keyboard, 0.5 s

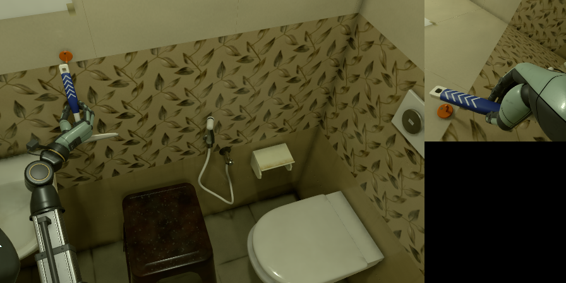R -382 766 777, -30 -11 95, 95 3 31, 17, tips 15 31 124, 23 63 125, 5 63 125, -10 43 56. Camera 1886, 2 76 65, 100 -3 0

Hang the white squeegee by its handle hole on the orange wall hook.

> a4 f9 w31 q1 x15 index 0 -1 -1
